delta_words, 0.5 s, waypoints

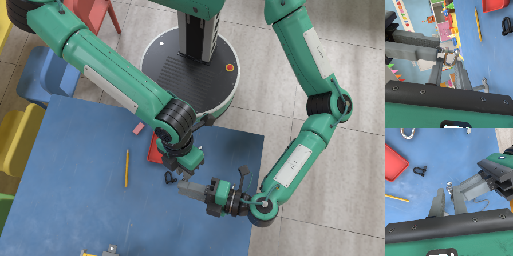R -15 746 85, 8 91 -40, 75 -32 -58, 16. L -17 766 47, -94 19 27, 6 91 -42, 23. Camera 1727, 1 96 27, 100 -1 0

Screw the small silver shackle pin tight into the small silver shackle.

R right 0 tipnear 1 ccw 10 tipleft 4 close 16 L right 0 tipaway 0 close 23
